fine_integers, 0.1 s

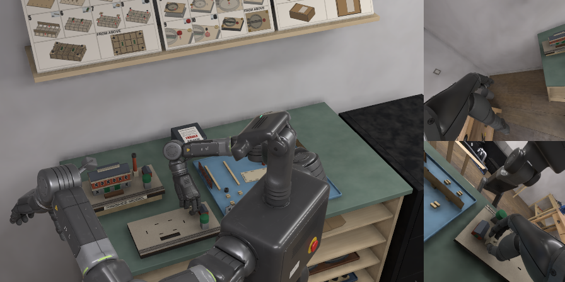R 421 -223 47, 0 3 -100, -90 44 1, 14, tips 16 32 124, 24 61 125, 6 60 125, -10 42 57, -21 40 53. L 382 396 501, 0 0 -100, -100 0 0, 96, tips 15 12 123, 21 -106 124, 4 -106 125, -13 -107 122, -28 -104 102. Base. Camera -453 952 1454, 45 -66 -60, -82 -57 1
42093,-22343,4651,-16581,26468,365,1371,1555,3179,12424,2405,6104,12512,626,5996,12513,-978,4175,5689,-2109,3964,5280,38227,39572,50086,22191,-22172,-14,9600,1503,1196,12309,2112,-10564,12424,401,-10617,12530,-1256,-10691,12154,-2816,-10435,10223,0,0,0

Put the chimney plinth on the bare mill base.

42074,-22327,4313,-16577,26468,373,28,1608,4049,12195,2262,5678,12360,605,5573,12351,-999,4114,5701,-2058,3958,5314,38201,39576,50094,22199,-22181,-20,9600,1501,1196,12309,2112,-10563,12425,401,-10617,12531,-1257,-10692,12153,-2817,-10435,10224,-5,-4,0
